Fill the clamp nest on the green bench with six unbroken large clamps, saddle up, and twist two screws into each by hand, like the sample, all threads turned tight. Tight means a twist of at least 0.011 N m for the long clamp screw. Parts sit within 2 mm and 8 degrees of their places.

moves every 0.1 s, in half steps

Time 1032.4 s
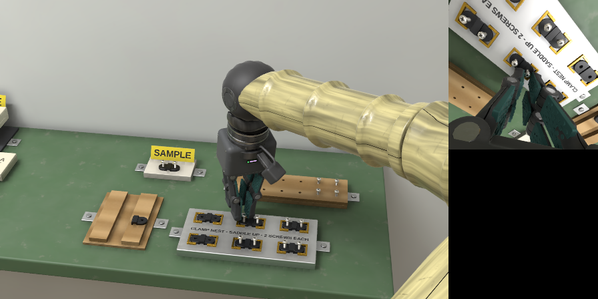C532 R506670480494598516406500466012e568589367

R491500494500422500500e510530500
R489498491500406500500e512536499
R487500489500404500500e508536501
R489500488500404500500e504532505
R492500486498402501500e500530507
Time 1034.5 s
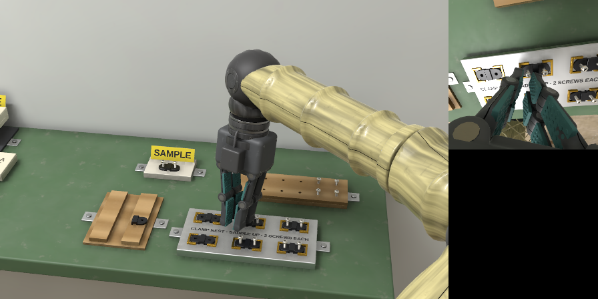C532 R505670472491598485585500448012e566604373

hold
hold
hold
hold
hold
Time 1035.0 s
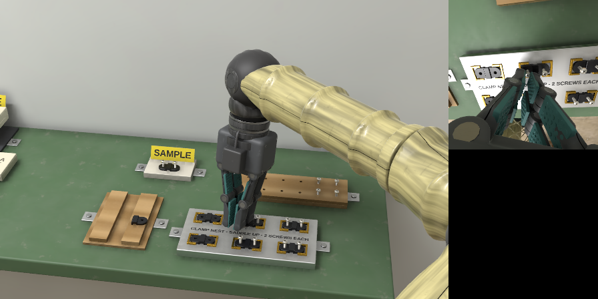C532 R505670471491599485586500449006e566604373

hold
R498498501500508500500
R495500504500536500500
R492500506500564500500e509500491
R491500509500576500500e510502490
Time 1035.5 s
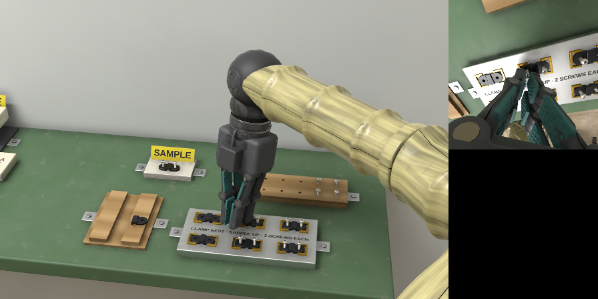C532 R505669472488599488571500430006e567604372

R493500510500576500500e507494492
R494500509500568500500e509492489
R495500506500558500500
R498500507500546500500
R499500506500532500500
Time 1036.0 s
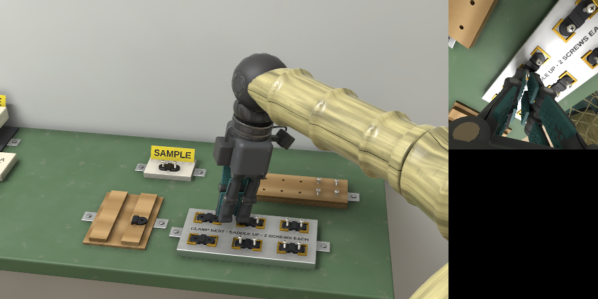C532 R503670475483598496521500402006e568602370

R500500503500518500500
hold
hold
hold
R500500500500500500510
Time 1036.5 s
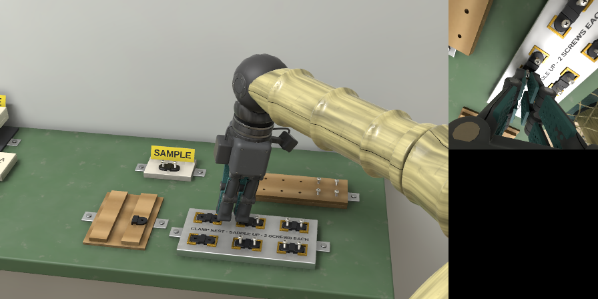C532 R503670475483598498513500401006e569601370

R500500500500500500506
hold
hold
hold
R497498500
R497498500500498500487
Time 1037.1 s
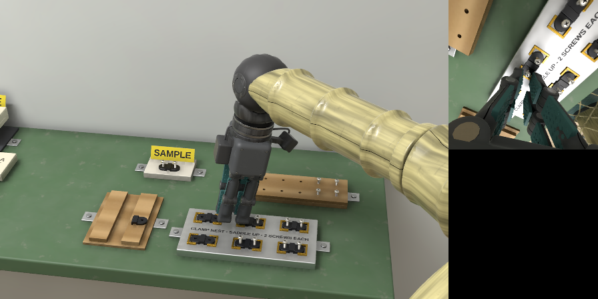C532 R503670475483598498513500401009e569601370

R500498500
hold
hold
R498500501500508500500e502504499
R499500506500538500500e505498494
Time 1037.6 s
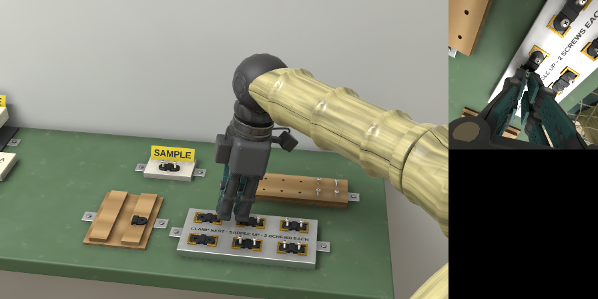C532 R503670475483598498508500400006e569601370

R500500510500566500500
R503498510502580499500e506478488
R503500510500582497500e503478490
R505500511500582500500e499478496
R505500511500580500500e498474494
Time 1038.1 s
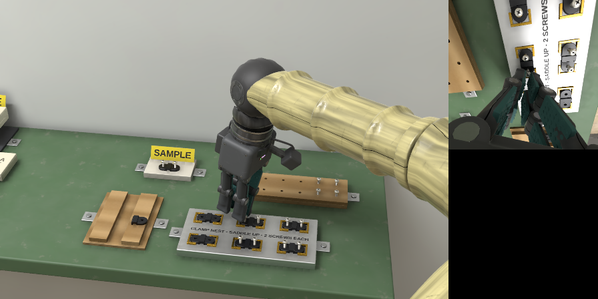C532 R504670478486598510439500421006e569596368

R509500509500580500500e495472496
R508500507500580500500e493472498
R508500504500570500500e491476501
R507500502500560500500e493478500
R506500501499546498500
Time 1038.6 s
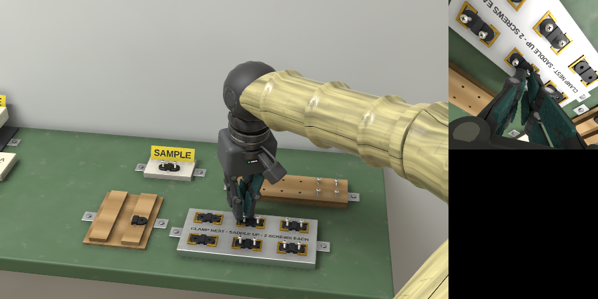C532 R507670480495598517404500472006e568589367

R506500501499534498500
R502500499500520500500
hold
R499500498
hold
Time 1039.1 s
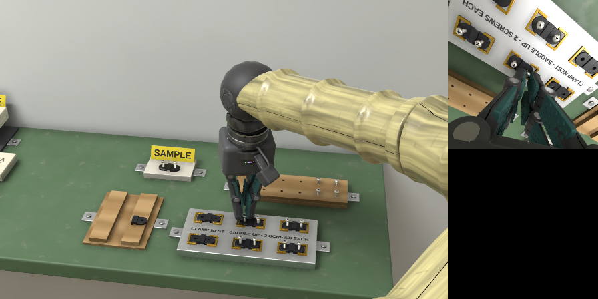C532 R507670480497598518401500484006e567587367

R499500498500500500510
R499500498500500500506
R500500500
hold
R498498501
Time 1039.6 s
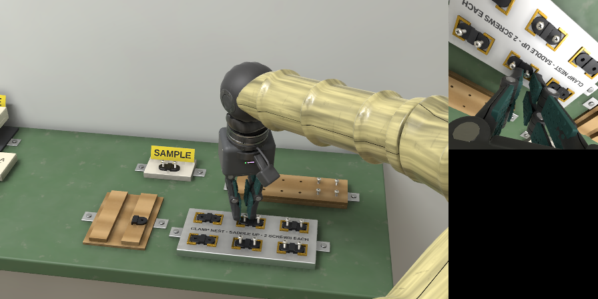C532 R507670480497598518401500484013e567587367

R498490501
R500482500500496500500
R505476504500486500500e505504496
R511476509500474500500e506510498
R521484515500458500500e507518500
